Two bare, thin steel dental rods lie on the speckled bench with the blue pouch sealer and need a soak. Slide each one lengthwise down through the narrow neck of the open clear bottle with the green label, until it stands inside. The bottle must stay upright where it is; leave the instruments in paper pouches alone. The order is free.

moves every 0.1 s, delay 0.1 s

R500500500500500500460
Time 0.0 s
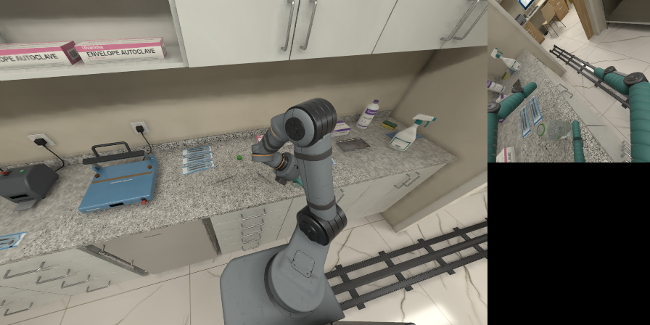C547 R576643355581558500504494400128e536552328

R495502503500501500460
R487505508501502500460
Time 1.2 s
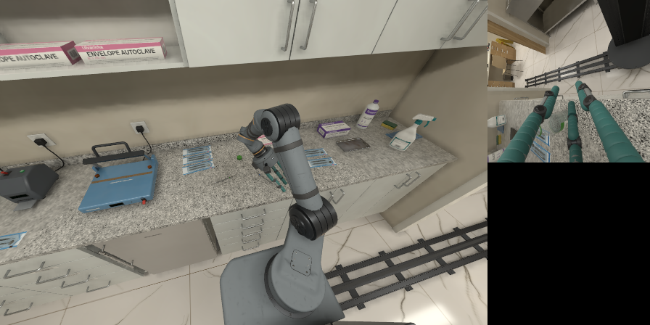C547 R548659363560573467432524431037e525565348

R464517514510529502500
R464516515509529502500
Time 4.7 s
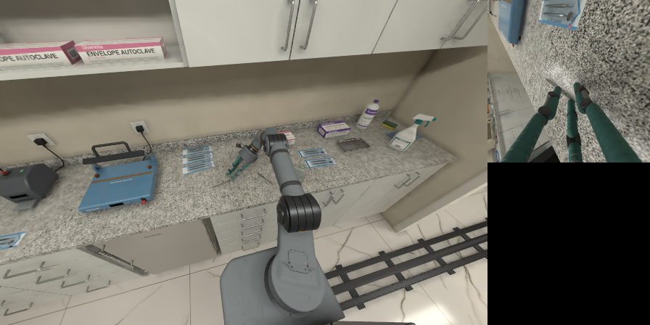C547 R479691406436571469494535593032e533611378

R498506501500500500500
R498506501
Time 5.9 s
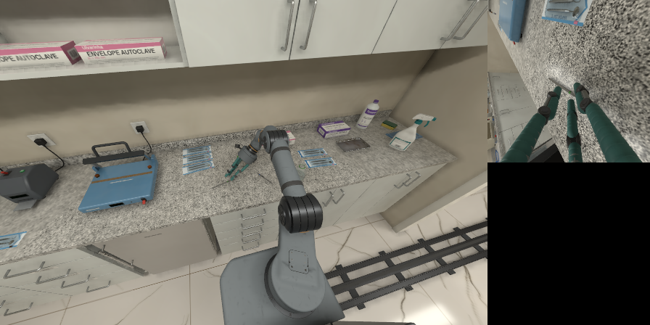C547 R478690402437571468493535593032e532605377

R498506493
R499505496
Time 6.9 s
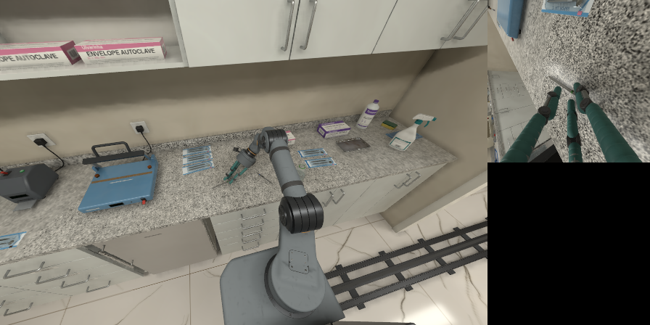C547 R476693398437571468492535593032e531604376

R499504498501496501475
R499505499
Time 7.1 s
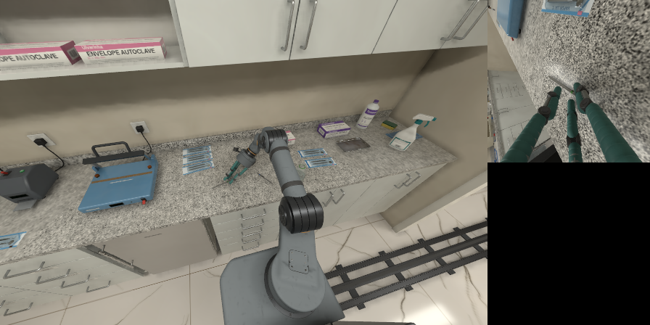C547 R477693398438571468491535593032e531604376

R499506500
hold
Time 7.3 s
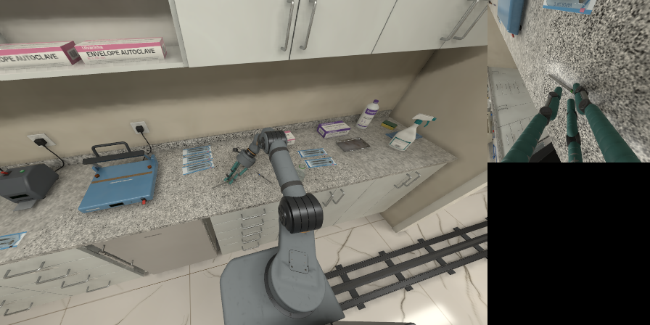C547 R477693398438571466489535593025e531606377

hold
hold
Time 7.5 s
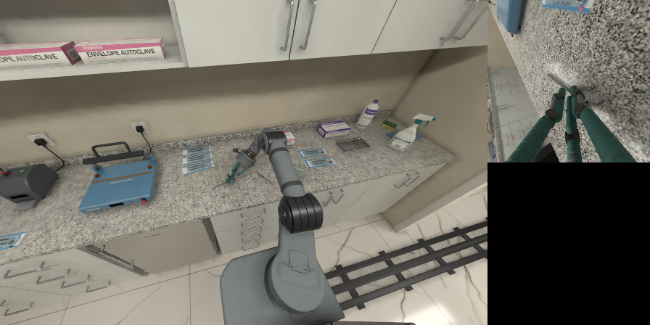C547 R476694398438571466489535593011e530607377

hold
R500491500500500500496
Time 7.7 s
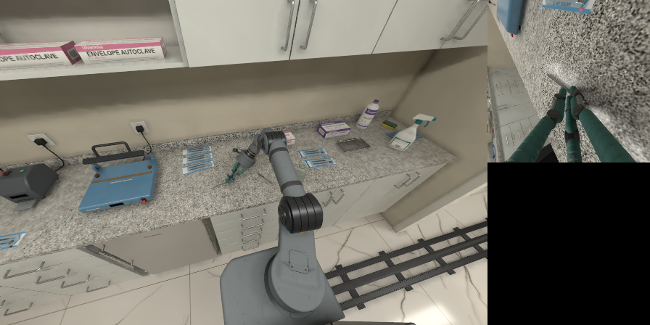C547 R476694398438571466488534593010e531607377

R500479500501500500500
R502465500503499501500
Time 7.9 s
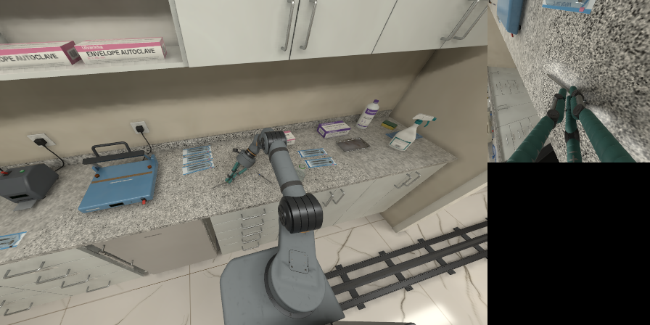C547 R476693398438571466488534593010e531605376

R504454499505496503500
R507447500511493506500
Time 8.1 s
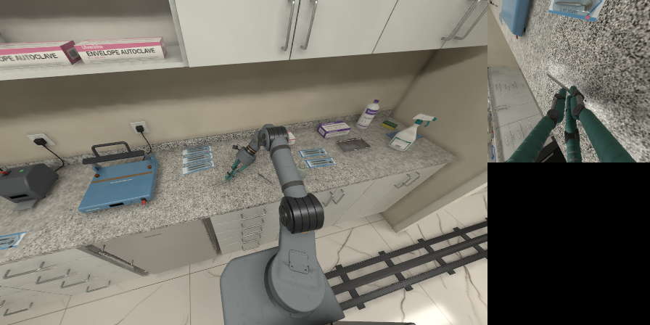C547 R477686398438571468488532594010e532599375

R509446500517489508500e518458478
R513446500521487508500e521461475
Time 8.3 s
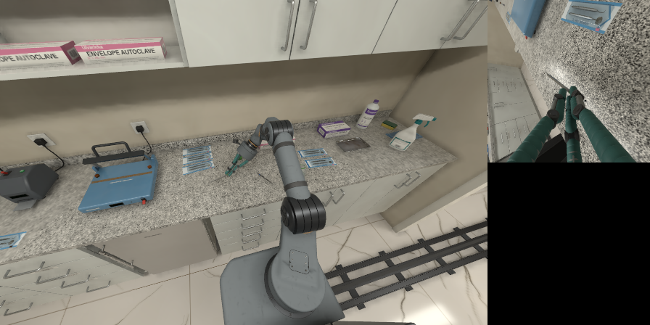C547 R478677398437571469484527595010e534589372

R517448499522487508500
R520453499523486508500
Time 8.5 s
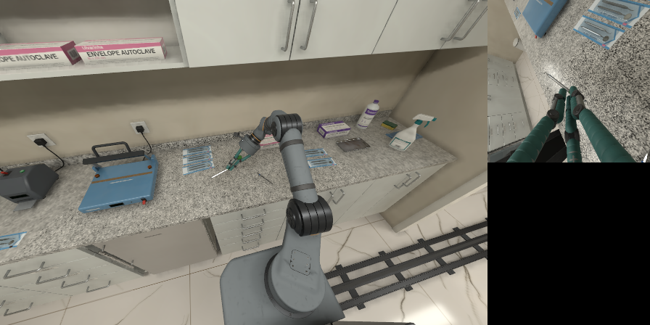C547 R481663398435572477473506596010e538580365

R522456499524485507500
R526460500525485505500
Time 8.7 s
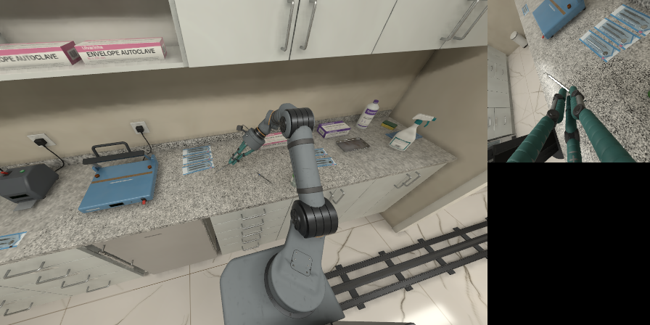C547 R485652398433572483463487592010e543572359

R530463499525486504500
R533467499525486503500
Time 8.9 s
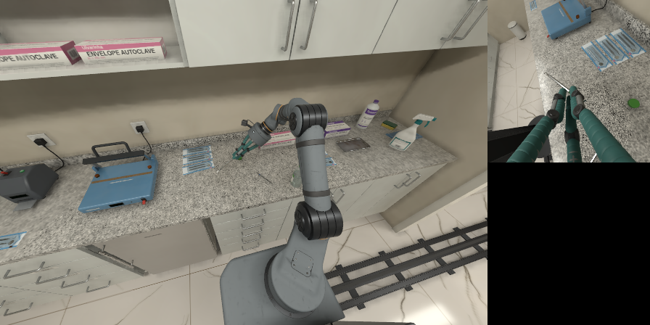C547 R491643398432572490454469583010e548565352

R535470499525485502500
R538475498525485500500
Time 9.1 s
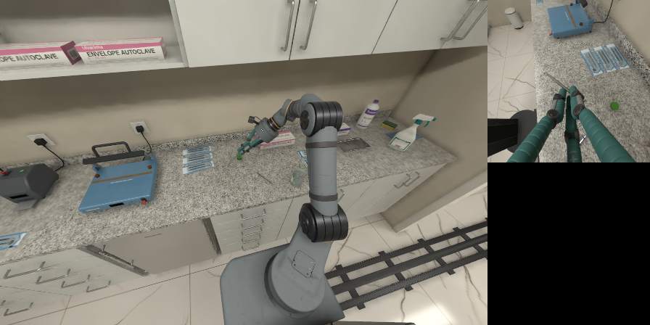C547 R496637398431572495449456574010e554561345

R540478498525486499500
R542481498525486498500
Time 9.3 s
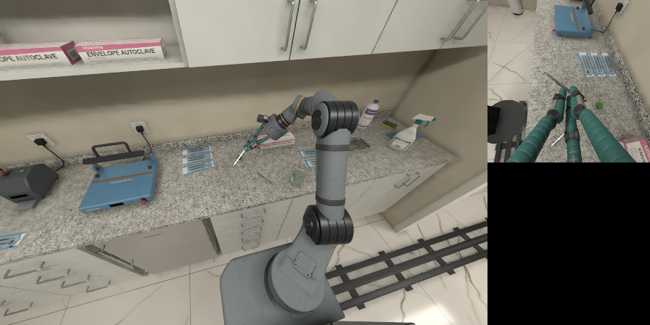C547 R504631397430572502442443558010e559557339

R543484497524486496500
R545488498524486495500
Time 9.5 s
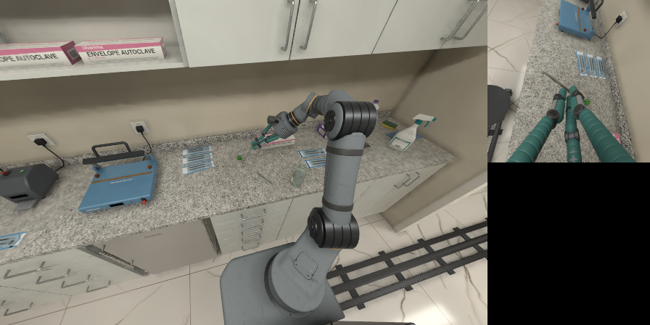C547 R515625397431572511435432535010e564555333

R546490498524486494500
R547493497523487493500
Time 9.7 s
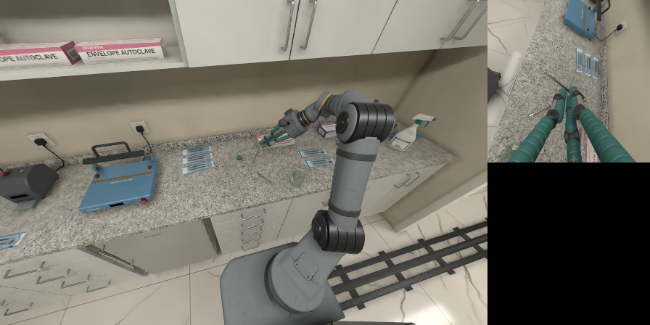C547 R525623396432572517430430515010e569553327

R548495497522487492500
R549497497522487491500
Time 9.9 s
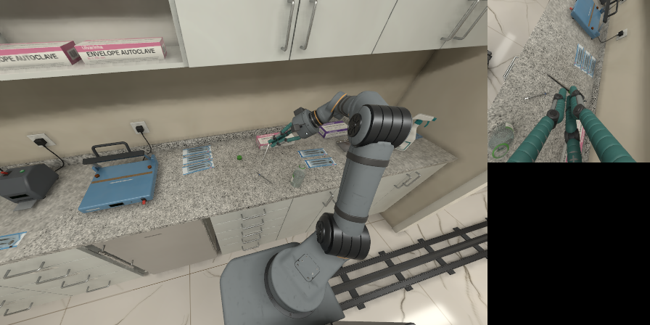C547 R535621396434571523426433496010e574552323

R550499498521487491500
R551501497520488490500
